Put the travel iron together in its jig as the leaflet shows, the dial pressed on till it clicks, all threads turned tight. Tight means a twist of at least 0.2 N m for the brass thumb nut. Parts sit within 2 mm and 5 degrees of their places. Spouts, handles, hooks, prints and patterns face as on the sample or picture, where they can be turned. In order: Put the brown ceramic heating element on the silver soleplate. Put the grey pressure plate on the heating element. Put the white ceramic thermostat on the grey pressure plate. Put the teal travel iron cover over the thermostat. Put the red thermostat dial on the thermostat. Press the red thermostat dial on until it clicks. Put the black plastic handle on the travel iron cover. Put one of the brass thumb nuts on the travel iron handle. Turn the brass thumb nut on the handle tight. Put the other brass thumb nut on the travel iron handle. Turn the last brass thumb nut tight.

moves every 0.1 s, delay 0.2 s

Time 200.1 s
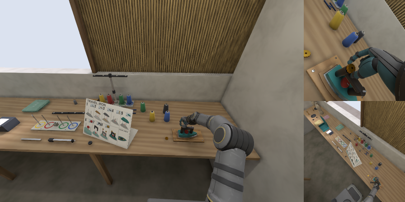C536 R563668398500600502479498598002t500529604i525550605m505538558e568581306

Rt513509498i493490496
Ri493489495
Rt512511496i493488495
Rt512513495
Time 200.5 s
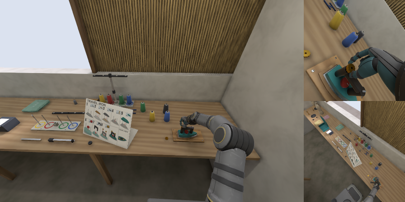C536 R563668398500600502479498598006t503527605i523552606m505538558e568581306

Rt512514495i495486495
hold
hold
Rt503498500i498502500
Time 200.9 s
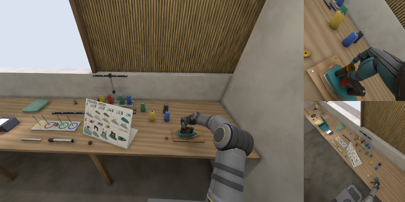C536 R564668398500600502479498598010t510523605i516555606m505538558e568581306

Rt501495499i498505499
Rt500496499i500505499
Rt494498500i505502500
Rt488502500i511498500
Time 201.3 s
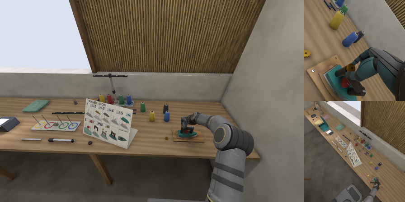C536 R563668398500600502479498598015t513520604i512558605m505538558e568581306

Rt485506500i514494500
Rt489508500i511492500
R500502500t497510500i503491499
Rt506513499i495488497
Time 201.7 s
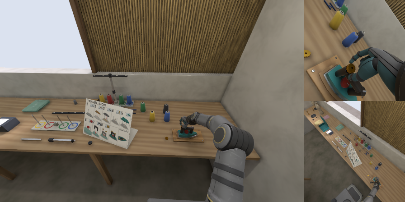C536 R563668398500600502479498598012t501522604i525556605m505538558e568581306

Rt512515498i492486496
Rt513509499i493489497
hold
Rt513508498i494489495
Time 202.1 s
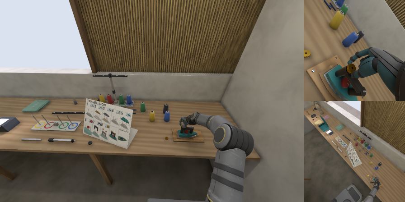C536 R563668398500600502479498598002t500530604i525550605m505538558e568581306

Rt512510497i493489495
Rt512511496
Rt512512496i493488495
Rt512514495
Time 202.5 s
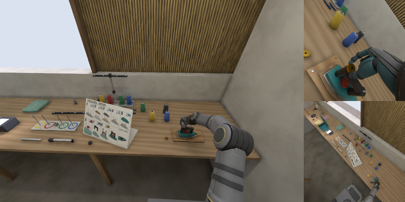C536 R563668398500600502479498598007t504526605i521553606m505538558e568581306

hold
Rt509516495i499485495
Rt503499500i498501500
Rt502496500i498504500
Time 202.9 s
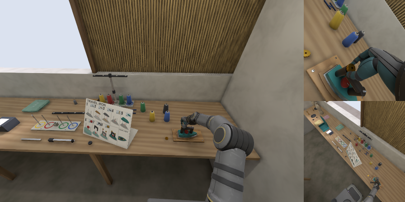C536 R563668398500600502479498598010t511523605i514555605m505538558e568581306

Rt501495500i499505500
Rt497497499i503503499
Rt490500500i509500500
Rt485505500i514495500
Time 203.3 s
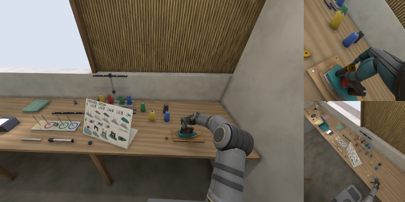C536 R563668398500600502479498598016t514519605i512559605m505538558e568581306

Rt486507500i513493500
Rt493509499i506492499
Rt503512499i498489498
Rt511515498i493486496
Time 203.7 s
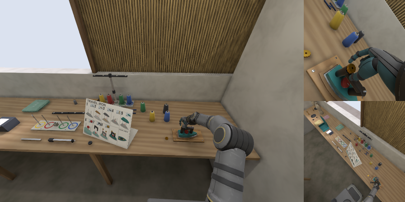C536 R563668398500600502479498598010t498523605i527555605m505538558e568581306

Rt513510500i493488497
Rt513508499
Ri493490496
Rt512510497
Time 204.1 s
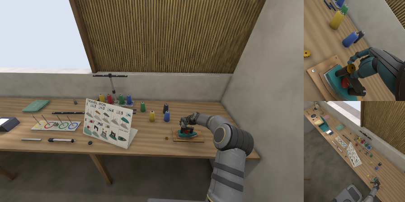C536 R563668398500600502479498598003t501528605i525550605m505538558e568581306

Rt512511497i493489495
Rt512512496
Rt512513495i494487494
Rt511515495i496486495
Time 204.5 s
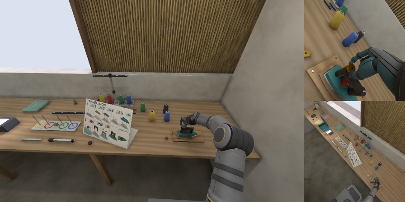C536 R563668398500600502479498598008t505525605i520553606m505538558e568581306

Ri497486495
Rt503500500i497500500
Rt502498500i498503500
Rt501496500i499505500
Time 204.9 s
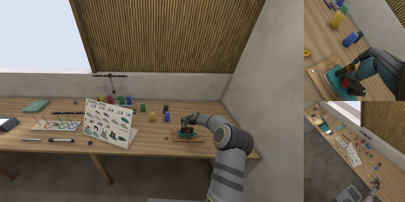C536 R563668398500600502479498598011t512523605i513555605m505538558e568581306

Rt499497499i501503499
Rt493498499i506501499
Rt487502500i512497500
Rt485506500i514494500
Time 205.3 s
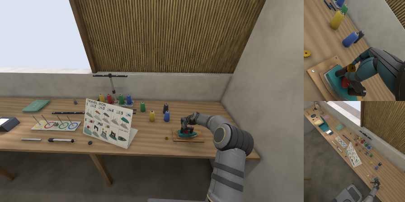C536 R563668398500600502479498598016t513519604i513559605m505538558e568581306

Rt490508500i510493500
Rt500511500i502490499
Rt508514499i494487497
Rt512515498i492485496
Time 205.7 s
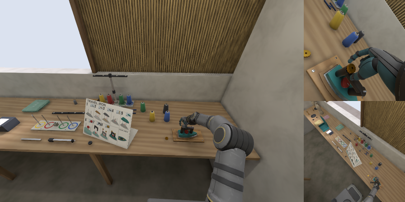C536 R563668398500600502479498598008t497525605i527554605m505538558e568581306

Rt512509499i493489497
Rt513508499i494490496
Rt513509498i493490495
Rt513510497
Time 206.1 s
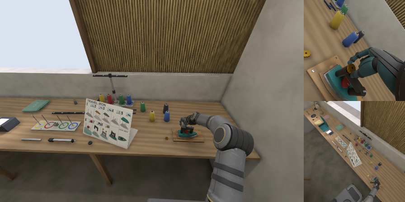C536 R563668398500600502479498598003t501528605i525551606m505538558e568581306

Rt513512496i494488495
Rt512513495i494487495
Rt511514495
Rt510515495i496486495
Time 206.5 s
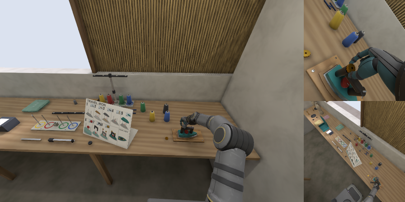C536 R563668398500600502479498598008t506524605i520554606m505538558e568581306

hold
Rt502499500i498502500
Rt501496499i500505500
hold
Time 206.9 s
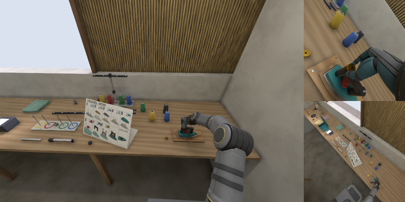C536 R563668398500600502479498598011t514523605i512555605m505538558e568581306

Rt495497500i504502500
Rt489501500i510499500
Rt485505500i514495500
Rt486507500i512493500
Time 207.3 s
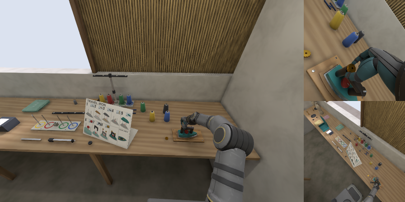C536 R563668398500600502479498598017t511519604i514560605m505538558e568581306

Rt495509500i505491499
Rt505512499i497488497
Rt512515498i492485496
Rt513509499i493489496
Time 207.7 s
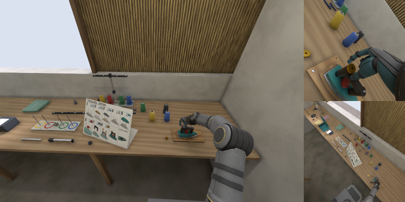C536 R563668398500600502479498598006t498526605i527551605m505538558e568581306

hold
Rt512508499i493490496
Rt512510497
Rt512511496i493489495
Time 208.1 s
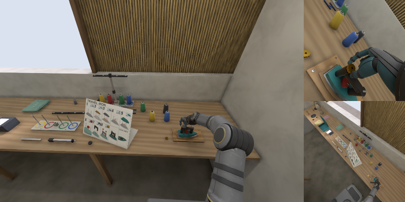C536 R563668399500600502479498598004t502527605i525550605m505538558e568581306

Rt512512496i494488495
Rt512514495
Rt511515495i496486495
hold
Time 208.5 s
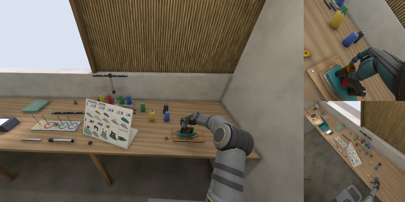C536 R563668398500600502479498598009t507524605i518554606m505538558e568581306

Rt504500500i496501500
Rt503497500i498504500
Rt502496500i499505500
Rt498497499i501503499
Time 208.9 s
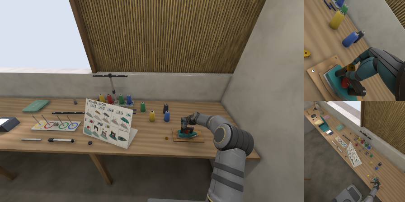C536 R563668398500600502479498598012t512522605i513556606m505538558e568581306

Rt491499499i507500499
Rt486503500i513496500
Rt485507500i514493500
Rt492508500i509492500
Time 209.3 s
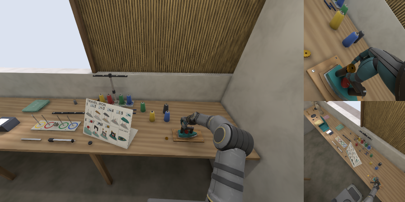C536 R563668398500600502479498598016t509519604i516559605m505538558e568581306

Rt501511499i500490498
Rt509514499i493487497
Rt511514498i491486495
Rt512509499i493490496
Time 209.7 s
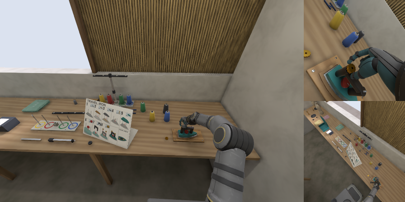C536 R563668398500600502479498598003t499528604i527550605m505538558e568581306

Rt513509499i494490496
Rt513509498
Rt512511497i494489495
Rt512512496i494488495
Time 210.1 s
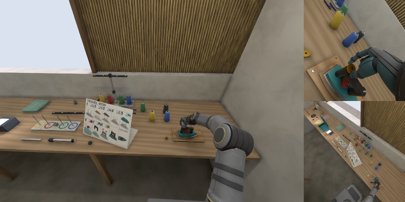C536 R563668398500600502479498598005t502527605i523552605m505538558e568581306

Rt512513495i494488495
Rt511514495i495487495
Rt510515495i497486495
hold
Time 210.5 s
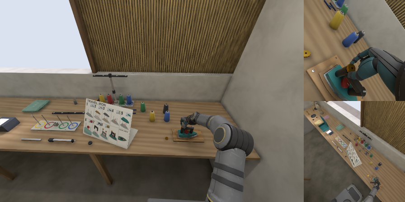C536 R563668398500600502479498598010t508524605i517555606m505538558e568581306

Rt502498500i498502500
Rt501495500i499505500
Rt500496500
Rt494498500i505502500
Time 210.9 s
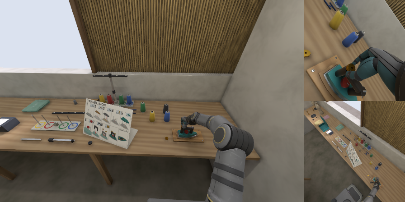C536 R563668398500600502479498598012t513522605i513557605m505538558e568581306

Rt488502500i511498500
Rt484506500i514494500
Rt489508499i511492499
Rt497510499i503491499
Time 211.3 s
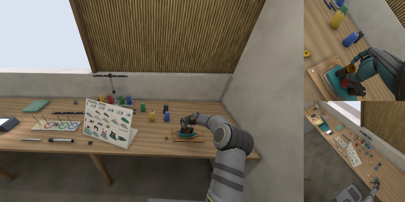C536 R563668398500600502479498598016t506520605i520559606m505538558e568581306

Rt507513498i496488497
Rt511514498i492486496
Rt513509500i493489497
Rt513508499
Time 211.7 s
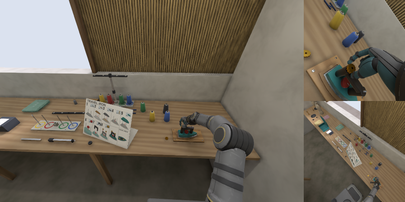C536 R563668398500600502479498598002t499529604i526550605m505538558e568581306

Ri494490496
Rt512510497i494489495
Rt512511496i493488494
Rt513512496
